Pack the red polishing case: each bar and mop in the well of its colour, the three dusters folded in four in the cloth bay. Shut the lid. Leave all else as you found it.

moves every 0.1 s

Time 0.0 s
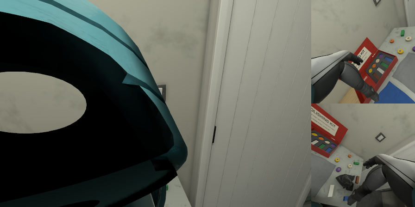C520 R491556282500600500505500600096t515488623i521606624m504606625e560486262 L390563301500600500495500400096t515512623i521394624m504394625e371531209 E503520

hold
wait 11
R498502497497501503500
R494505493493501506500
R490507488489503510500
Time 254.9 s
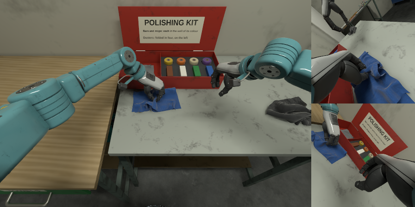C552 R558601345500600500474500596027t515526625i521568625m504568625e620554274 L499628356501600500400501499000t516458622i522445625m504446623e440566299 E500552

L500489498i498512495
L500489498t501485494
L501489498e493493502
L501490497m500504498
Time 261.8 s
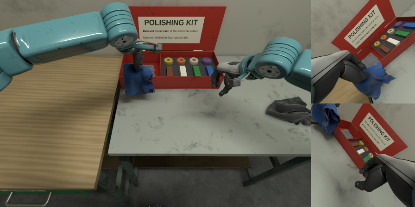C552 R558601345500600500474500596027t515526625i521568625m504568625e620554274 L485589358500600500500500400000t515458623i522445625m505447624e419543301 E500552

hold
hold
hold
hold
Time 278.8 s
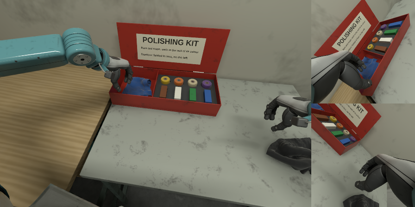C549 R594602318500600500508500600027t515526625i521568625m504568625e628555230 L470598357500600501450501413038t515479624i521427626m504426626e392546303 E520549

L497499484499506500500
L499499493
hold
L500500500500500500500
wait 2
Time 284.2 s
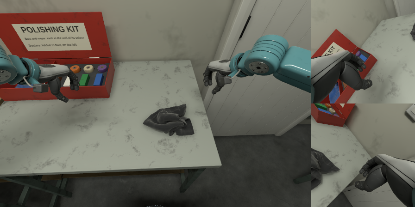C552 R551601347500600500469500595027t515526625i521568625m504568625e616555279 L429596334500600500478500403039t515480624i521426626m504426626e371543258 E500552

R483500506500497500500 B500500483
R481500507500496500500 B500500481
R479500507500495500500 B500500479
R477500507500495500500 B500500479
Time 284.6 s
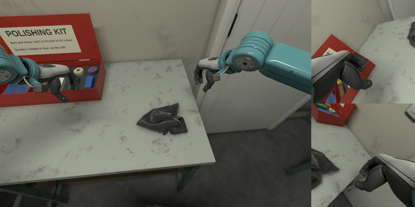C552 R544601350500600499464501593027t515526625i521568625m504568625e611556283 L429596334500600500478500403039t515480624i521426626m504426626e372543259 E500552

R477500507500495500500 B500500478
R476500506501495500500 B500500477
R476500506501495500500 B500500476
R475500506500495500500 B500500477
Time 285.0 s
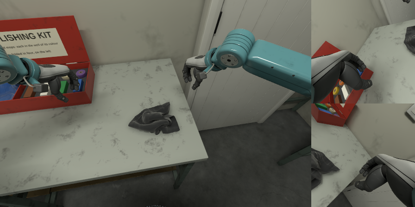C552 R533601353501600500456500590027t515526625i521568625m504568625e603557289 L429596335500600500478500403039t515480624i521426626m504426626e371543257 E500552

R475500505500495501500e483498512 B500500477
R476500505500495500500 B500500477
R477500504500496500500 B500500477
R477500503500496500500 B500500479
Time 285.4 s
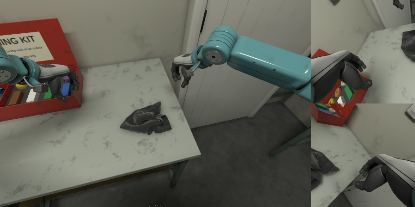C552 R523601354500600500450501587027t515526625i521568625m504568625e596557294 L429596335500600500478500403039t515480624i521426626m504426626e371543258 E500552

R478500503500496500500 B500500480
R479499503500496500500 B500500481
R481499502500496501500 B500500482
R483500501500496500500 B500500484
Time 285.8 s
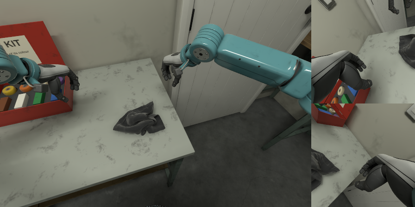C552 R514601355500600499445501584027t515526625i521568625m504568625e589557297 L429596334500600500478500403039t515480624i521426626m504426626e371543258 E500552

R485500501500497500500 B500500486
R487500501501498500500 B500500488
R490500501501498500500 B500500490
R492501500500498500500 B500500493
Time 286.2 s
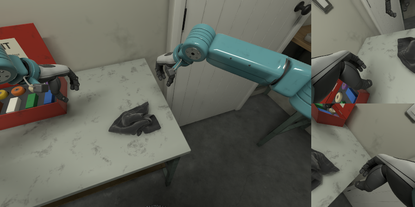C552 R509601356500600500443500582027t515526625i521568625m504568625e585557298 L429596334500600500478500403039t515480624i521426626m504426626e372543258 E500552

R495500500 B500500495
R497500500
hold
hold
hold
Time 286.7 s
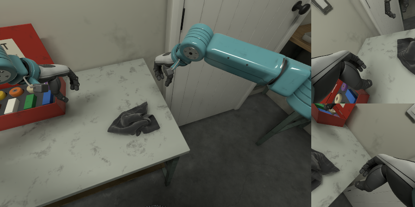C552 R508601356500600500442500582027t515526625i521568625m504568625e584557298 L429596334500600500478500403039t515480624i521426626m504426626e372543259 E500552

R500501497m500501500 L505501501500502500500
R499503492500501500500t500499500i500501500 L511503503500505500500
R498505486500503500500 L521505506500510500500
R498507481500504500500t500498500i500502500m500502500 L530507509500513500500t501500500i500501500m500501500
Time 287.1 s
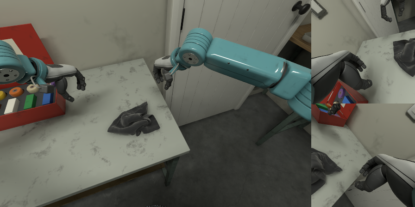C552 R507602352500600500444500583028t515525625i521569625m504569625e585558298 L435597336500600500468500405039t515480624i521426626m504426626e373544262 E500552

R498508477501505500500 L535508510500515500500
R497509476501505501500t500498500i500502500m500502500 L536509510500516500500t500499500
R496509475500504501500 L536509510500517500500t500499500
R497509475500504500500t500498500i500502500m500502500 L536509511500517500500i500501500m500501500
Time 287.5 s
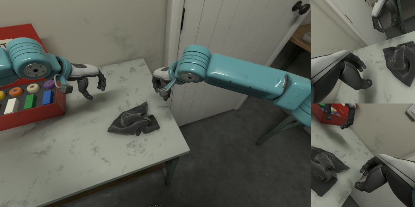C552 R506606342499600501450499586032t515523625i521571625m504571625e588562296 L450601341500600500447500415038t515480624i521427626m504427626e380547272 E500552

R497510476500505500500 L537509511500517500500e522504526
R497512478500505500500t500498500 L537509511500517500500e523503525
R496512481500504500500 L536508511501516499500t500499500e524504524
R496512484501503500500 L536510510501516499500t500499500i500501500
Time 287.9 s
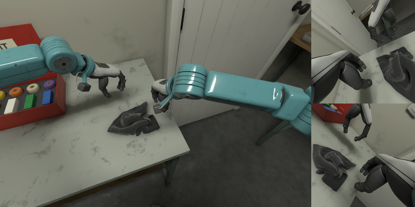C552 R505610333499600501456498590035t515522625i521572625m504572625e588566294 L465605345500600500428500430036t515479624i521427626m504428626e390548283 E500552

R496511488 L534512509500516500500
R497510490500502500500 L531514507500515500500
R498510492e499504498 L525514505500511500500
R497510493501501501500e499504498 L520514504500507500500
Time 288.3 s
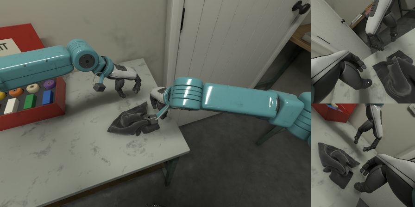C552 R504615329499600502458498591036t515521625i521572625m504572625e587570293 L477610348500600500417499445036t515479624i521428626m504428626e400552290 E500552

R497511494501501501500 L517515503500505501500
R497512494 L516517503500505501500
R497512495500501500500 L515517503500506501500
R497512495501501500500 L515518502500506500500
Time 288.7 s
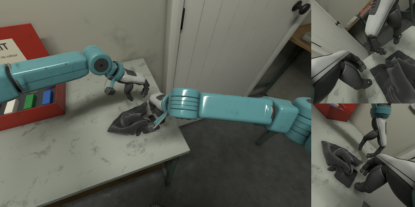C552 R502620327498600503459497591036t515521625i521572625m504572625e587572292 L483617349498600499412498452036t515479624i521428626m504428626e407556294 E500552

R497512494501501500500 L514518501500505500500
R497510495501501500500 L513516501500504501500
R498508496500501500500 L510512501500503501500
R499505498500501500500 L507507501500502500500
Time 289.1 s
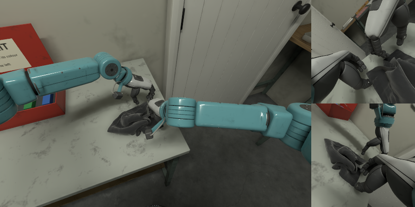C552 R501624325499600504460496592036t515521625i521572625m504572625e585575290 L488623349497600499410497457036t515479624i521428626m504428626e413560296 E500552

R500502499 L503504500
L501501500500501500500
R500500500 L500500500
hold
hold
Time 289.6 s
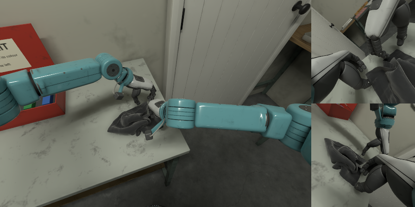C552 R501624325499600504461496592036t515521625i521572625m504572625e585576290 L489624350498600499409497458036t515479624i521428626m504428626e414560296 E500552

R500501500 L500501500
R500503500 L500503500
R500506500 L501506500
R500507499 L501508500
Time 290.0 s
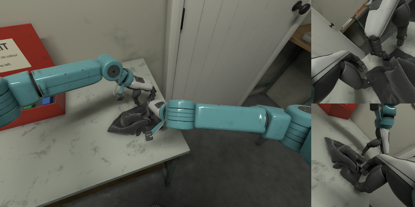C552 R501625325499600504461496592036t515521625i521572625m504572625e585576290 L489625350498600499409497458036t515479624i521428626m504428626e415561296 E500552

R500508499 L501508500
R500509499 L501508500
R500508500 L501508500
R500507500 L500507500
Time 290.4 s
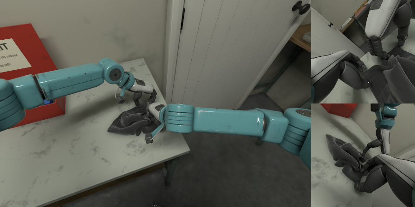C552 R501629325499600504461496592036t515521625i521572625m504572625e585578289 L489629350498600499409497458036t515479624i521428626m504428626e416563295 E500552

R500506500 L499506500
R500505500 L500505500
R500504500 L500504500
R500503500
